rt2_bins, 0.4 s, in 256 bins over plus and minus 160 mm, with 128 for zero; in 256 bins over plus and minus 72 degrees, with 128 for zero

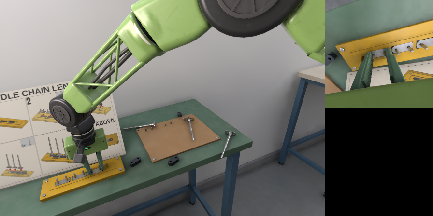R 1045 261 837, 2 -2 -100, 53 85 0, 30. Base. Camera 568 488 1299, 55 -69 -47, -81 -58 -8

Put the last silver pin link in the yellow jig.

0 128 128 128 128 128 128 145 128 128 128
